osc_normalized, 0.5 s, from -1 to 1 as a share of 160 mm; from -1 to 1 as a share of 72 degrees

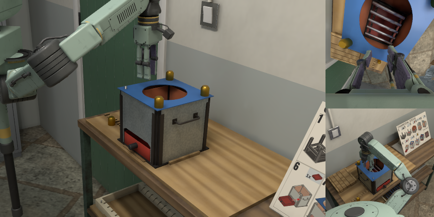R 660 -23 246, 3 1 -100, -52 -86 -2, 41. Base. Camera 691 -1162 600, 1 92 -39, 100 0 4

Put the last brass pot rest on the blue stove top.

[-0.162, 0.103, 0.024, -0.018, 0.010, 0.236, 0.32, 0.000, 0.000, 0.000]
